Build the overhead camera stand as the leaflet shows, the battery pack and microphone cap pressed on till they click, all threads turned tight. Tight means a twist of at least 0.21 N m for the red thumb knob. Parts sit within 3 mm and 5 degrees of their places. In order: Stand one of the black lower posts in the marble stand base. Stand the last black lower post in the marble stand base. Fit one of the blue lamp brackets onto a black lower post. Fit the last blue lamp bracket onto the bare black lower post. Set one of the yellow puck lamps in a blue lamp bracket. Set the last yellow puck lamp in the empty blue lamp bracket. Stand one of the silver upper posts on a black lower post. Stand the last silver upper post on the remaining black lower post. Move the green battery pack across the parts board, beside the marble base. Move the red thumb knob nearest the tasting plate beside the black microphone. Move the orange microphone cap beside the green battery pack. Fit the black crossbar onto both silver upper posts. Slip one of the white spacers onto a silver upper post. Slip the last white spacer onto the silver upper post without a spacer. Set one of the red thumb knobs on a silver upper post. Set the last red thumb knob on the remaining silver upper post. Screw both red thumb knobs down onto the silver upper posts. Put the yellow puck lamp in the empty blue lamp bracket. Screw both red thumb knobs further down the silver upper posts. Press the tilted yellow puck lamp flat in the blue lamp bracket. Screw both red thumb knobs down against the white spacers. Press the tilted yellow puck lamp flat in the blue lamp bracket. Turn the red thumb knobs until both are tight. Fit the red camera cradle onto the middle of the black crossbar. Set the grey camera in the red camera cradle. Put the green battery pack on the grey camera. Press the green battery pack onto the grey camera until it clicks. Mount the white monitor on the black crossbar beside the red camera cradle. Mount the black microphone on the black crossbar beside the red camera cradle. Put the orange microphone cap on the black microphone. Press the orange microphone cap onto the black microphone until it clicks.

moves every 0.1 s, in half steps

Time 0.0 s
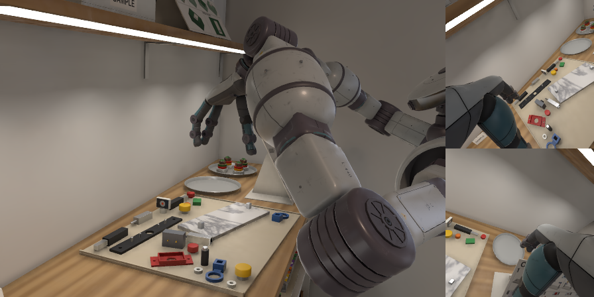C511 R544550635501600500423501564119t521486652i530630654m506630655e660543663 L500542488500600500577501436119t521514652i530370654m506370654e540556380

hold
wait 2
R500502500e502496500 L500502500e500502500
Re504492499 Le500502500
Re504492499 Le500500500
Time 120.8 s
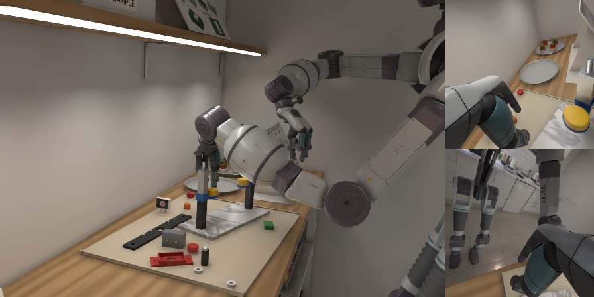C511 R569574615501600501544500410017t522532653i523584654m509554592e619493723 L488594596515598511548503412025t521473653i522411654m509446593e581585512

L441526591513472482500e477490591
L452528595513472484500e485490585
L458526598513472484500e478480555
L461526601513472484500e470470531
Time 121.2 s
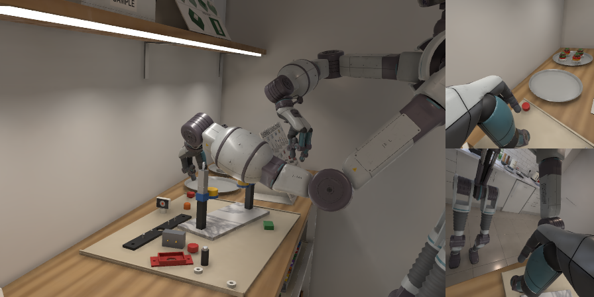C511 R569574616501600501544500410017t522532653i523584654m509554592e619492723 L478599616526593524564502423025t521474653i522411654m509446593e575581528

L462532597515474484500e471470527
L468538588515476486500e475474524
L473542572512478490500e478476518
L484540546507486495500e492488513
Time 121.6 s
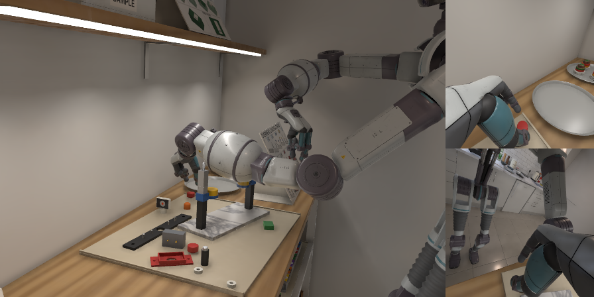C511 R569574616501600501544500410017t522532653i523584654m509554592e619493723 L472606634531588536576500434025t521474653i522411654m509446593e568574534

L492536521504492499500
L499526506
L500510502502498500500
L500500500
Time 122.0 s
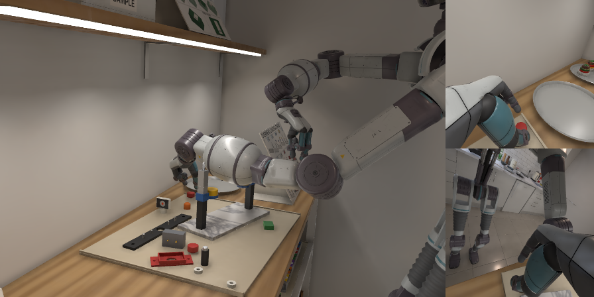C511 R569574615501600501544500410017t522532653i523584654m509554592e619492723 L471609636531587539577501436025t521474653i522411654m509446593e568573536

hold
hold
hold
L500510500
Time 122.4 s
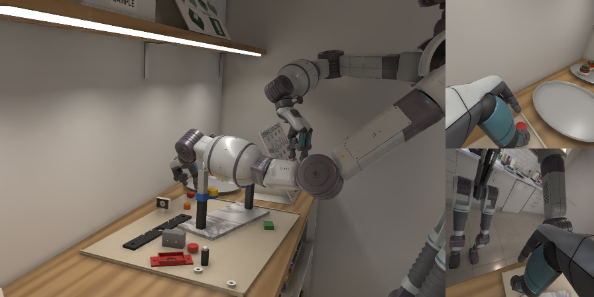C511 R569574615501600501544500410017t522532653i523584654m509554592e619493723 L471610636530587539577501436025t521474653i522411654m509446593e569574536

L500522500
L500532500
L500534500t500498500i500501500
L500532500t500495500i500504500
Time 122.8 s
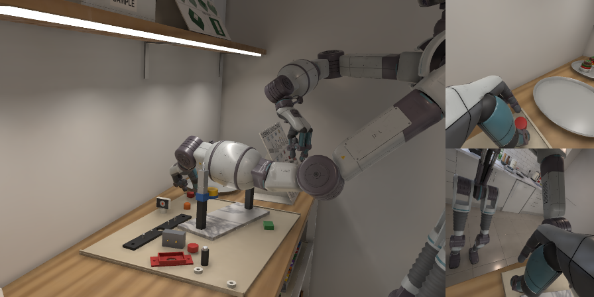C511 R569574615501600501544500410017t522532653i523584654m509554592e619492723 L471616636531587538577501436024t521473653i522411654m509446593e570574537

L502524500
L500512500t500496500i500504500
Lt500496500i500504500
hold
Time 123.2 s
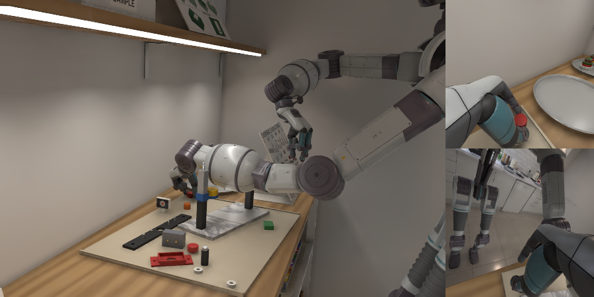C511 R569574615501600501544500410017t522532653i523584654m509554592e619492723 L471619636530587539577501436017t522468653i523416655m509446593e570575537

Lt499496500i500504500
Lt499496500i500504500
Lt499495500i500504500
Lt500497499i500501500m500500499
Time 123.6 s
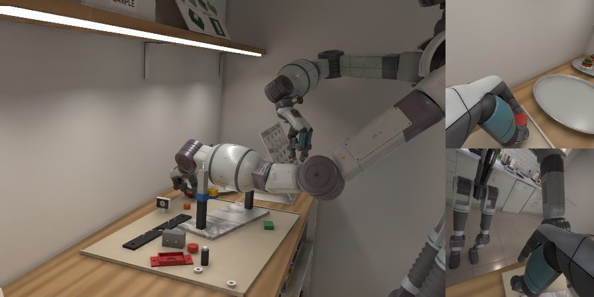C511 R569574615501600501544500410017t522532653i523584654m509554592e619493723 L471618636531587538577501436014t522467654i523419655m509446593e570575537

L500500500t500493498i501505499m500500497
L500488500t500489497i501509497m500501496
L500474500t500492498i501508498m500500496
L498462500t501496499i501504499m500500496
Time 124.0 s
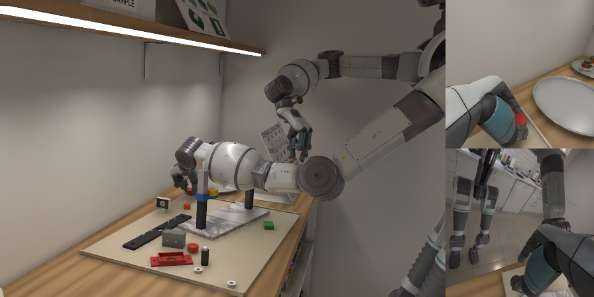C511 R569574616501600501544500410017t522532653i523584654m509554592e619493723 L471615636530587539577501436012t521465653i523420654m509446589e570575537

L500464500t501497499i500502499m500500496
L500478500m500500496
Lm500500496
Lm500499497
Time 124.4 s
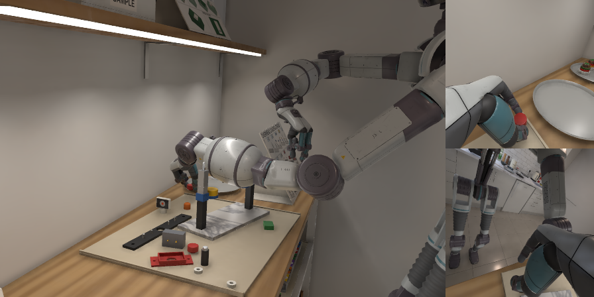C511 R569574615501600501544500410017t522532653i523584654m509554592e619493723 L471611636530587538577501436013t522465653i523419654m509446583e569574536

hold
L500496500t500498500i500503500
L500482498i500502500m500500501
L503468494m500500502
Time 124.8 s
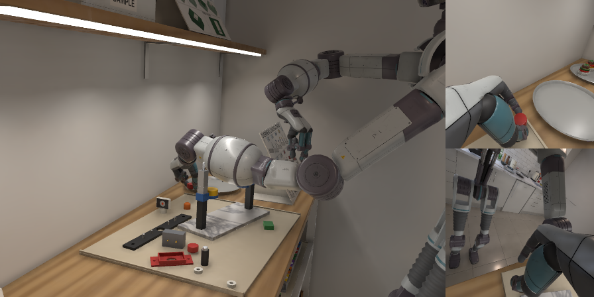C511 R569574615501600501544500410017t522532653i523584654m509554592e619493723 L471609635530587539577501436013t522465653i523418655m509445583e569574536

L516454479i500503500
L532452457
L549466432
L562482416t501497500i501504499m500500501
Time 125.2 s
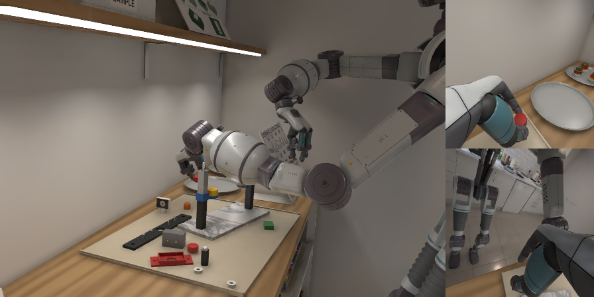C511 R569574616501600501544500410017t522532653i523584654m509554592e619493723 L479601625530587538577502436013t522465653i523418655m509445584e572578526

L568498407
L568504407
L569510409t500496499
L569510409
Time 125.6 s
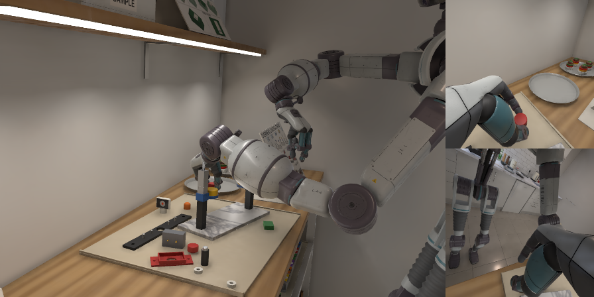C511 R569574615501600501544500410017t522532653i523584654m509554592e619493723 L494601606529587539577502436013t522465653i523419655m509445585e584586506

L569510409m500500501
L570510407498500498500
L570512407
L568510407
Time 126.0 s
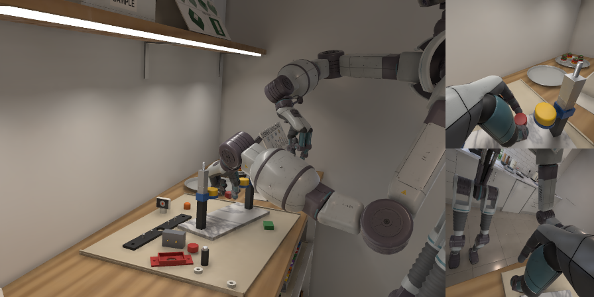C511 R569574615501600501544500410017t522532653i523584654m509554592e619493723 L508603587529588538578502437013t522465653i523419655m509445586e598590487

L568510407
L568512407
L560514403
L547514397
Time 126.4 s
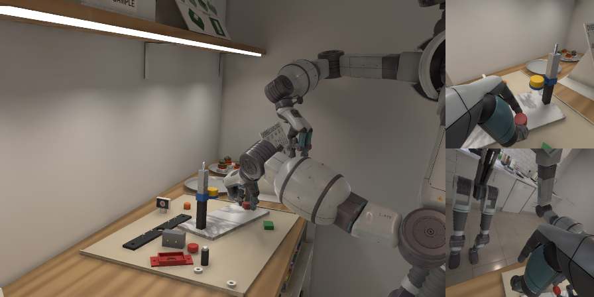C511 R569574615501600501544500410017t522532653i523584654m509554592e619493723 L522605568530588538577501437013t522465653i523419655m509445586e613589468

L526514391
L510516388499502496500
L490516388
L475518392
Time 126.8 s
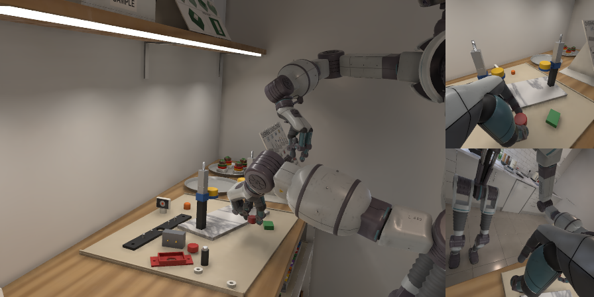C511 R569574615501600501544500410017t522532653i523584654m509554592e619493723 L522608544531587538577500436013t522465653i523419655m509445586e622582454

L462518396e503480472
L455518398e493482481
L452516404e484480485
L452514408e480480488
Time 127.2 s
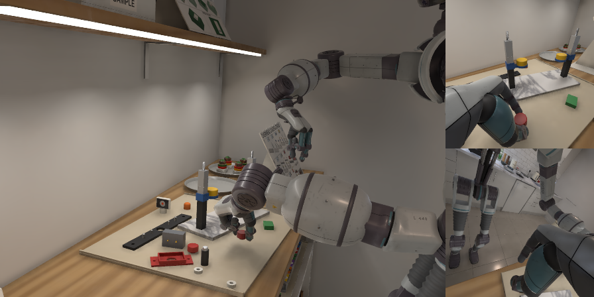C511 R569574616501600501544500410017t522532653i523584654m509554592e619493723 L513611523531587538577500436013t522465653i523419655m509445586e622578449

L458518417
L464522428
L473520448
L483520469
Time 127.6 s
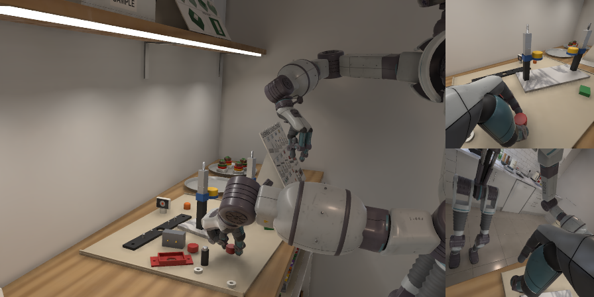C511 R569574615501600501544500410017t522532653i523584654m509554592e619493723 L506616510531587538577500436013t522465653i523419655m509445586e618575448

L492514486
L497504495
hold
hold
L502502500
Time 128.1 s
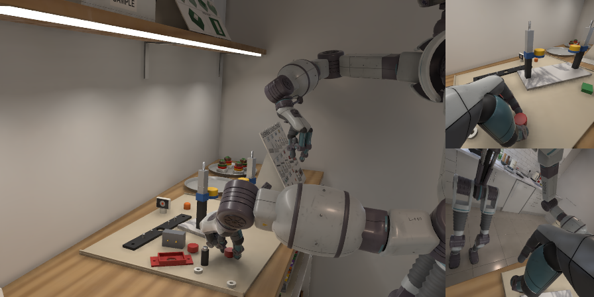C511 R569574615501600501544500410017t522532653i523584654m509554592e619493723 L505617508531587537577500436013t522465653i523419655m509445586e617575449

L502504500
L500506500
L500508500t501498500i500502500
L500508500t500499500i500501500
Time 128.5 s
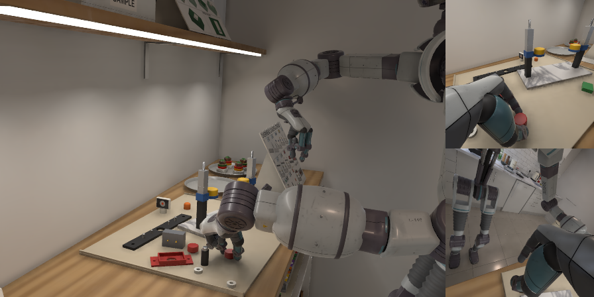C511 R569574615501600501544500410017t522532653i523584654m509554592e619493723 L505618508531587537577500436013t522465653i523419655m509445586e617576449

Lt500501500i500500499
L500502500i500499500
Lt500501500i500499500
Lt500502500i500499500
